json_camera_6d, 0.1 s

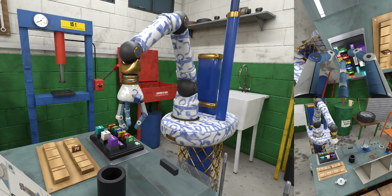R -59 97 619, -2 98 20, -98 -5 18, 29, tips 0 -22 147, 19 11 147, -19 11 147. Base. Camera 335, 3 -98 -21
{"arm": {"position": [-0.059, 0.097, 0.619], "rotation": [-0.185, 0.198, -0.963, -0.983, -0.053, 0.178], "gripper": 0.029, "thumb": [0.000, -0.022, 0.147], "index": [0.019, 0.011, 0.147], "middle": [-0.019, 0.011, 0.147]}, "base": [0.000, 0.000, 0.000]}

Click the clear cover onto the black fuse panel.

{"arm": {"position": [-0.030, 0.105, 0.578], "rotation": [0.111, 0.209, -0.972, -0.994, 0.008, -0.111], "gripper": 0.029, "thumb": [0.000, -0.022, 0.147], "index": [0.020, 0.011, 0.147], "middle": [-0.019, 0.011, 0.147]}, "base": [0.000, 0.000, 0.000]}
